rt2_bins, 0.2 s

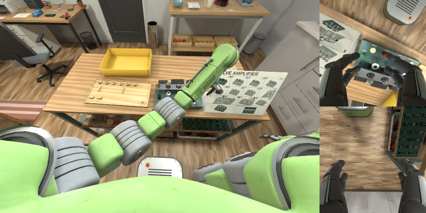R 218 -595 868, 0 0 -100, 100 3 0, 126, tips 18 -74 147, 18 74 147, -18 74 147, -18 -74 147. L 510 -231 972, 8 3 -100, -38 92 0, 60, tips 18 38 147, 18 -38 147, -18 -39 147, -18 38 146. Base. Camera 101 -1 1479, 52 2 -86, 4 -100 0

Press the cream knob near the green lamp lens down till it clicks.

0 128 128 128 128 128 128 0 128 128 128 128 128 128 128 128 128 128 128 128 128 128 155 128 128 128 132 128 128 128 128 128 128 128 128 128 128 128 128 128 128 128
